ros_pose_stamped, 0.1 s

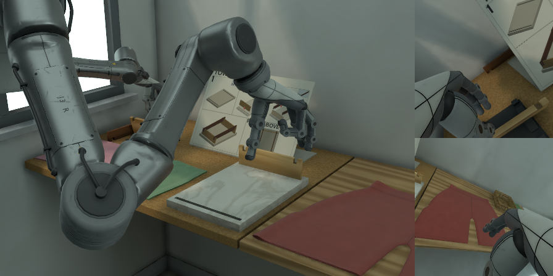R 472 -381 324, 0 0 -100, 100 0 0, 104, tips 9 -10 133, 26 112 135, 7 113 135, -11 44 72. L 556 628 120, 1 0 -100, -89 -46 0, 24, tips 15 -30 134, 26 -70 135, 7 -70 136, -11 -43 71. Base. Camera -22 -1187 672, 38 87 -33, 91 -40 -2
right_pose: {position: {x: 0.4716, y: -0.3814, z: 0.3237}, orientation: {x: -0.707, y: -0.707, z: 0.000, w: 0.001}}
right_gripper: {position: 0.1037}
right_thumb: {thumb_x: 0.0087, thumb_y: -0.0101, thumb_z: 0.1330}
right_index: {index_x: 0.0259, index_y: 0.1122, index_z: 0.1349}
right_middle: {middle_x: 0.0065, middle_y: 0.1127, middle_z: 0.1353}
right_ring: {ring_x: -0.0109, ring_y: 0.0437, ring_z: 0.0716}
left_pose: {position: {x: 0.5564, y: 0.6276, z: 0.1200}, orientation: {x: -0.856, y: 0.517, z: -0.003, w: 0.000}}
left_gripper: {position: 0.0238}
left_thumb: {thumb_x: 0.0153, thumb_y: -0.0304, thumb_z: 0.1340}
left_index: {index_x: 0.0256, index_y: -0.0705, index_z: 0.1352}
left_middle: {middle_x: 0.0071, middle_y: -0.0704, middle_z: 0.1355}
left_ring: {ring_x: -0.0111, ring_y: -0.0430, ring_z: 0.0709}
base: {forward: 0.0000, left: 0.0000, turn_left: 0.000}

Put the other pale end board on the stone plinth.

right_pose: {position: {x: 0.4717, y: -0.3818, z: 0.3235}, orientation: {x: -0.707, y: -0.707, z: 0.000, w: 0.001}}
right_thumb: {thumb_x: 0.0088, thumb_y: -0.0099, thumb_z: 0.1331}
right_ring: {ring_x: -0.0109, ring_y: 0.0437, ring_z: 0.0715}
left_pose: {position: {x: 0.5536, y: 0.6326, z: 0.1205}, orientation: {x: -0.856, y: 0.517, z: -0.002, w: 0.001}}
left_gripper: {position: 0.0236}
left_thumb: {thumb_x: 0.0154, thumb_y: -0.0304, thumb_z: 0.1340}
left_index: {index_x: 0.0256, index_y: -0.0697, index_z: 0.1352}
left_middle: {middle_x: 0.0063, middle_y: -0.0702, middle_z: 0.1355}
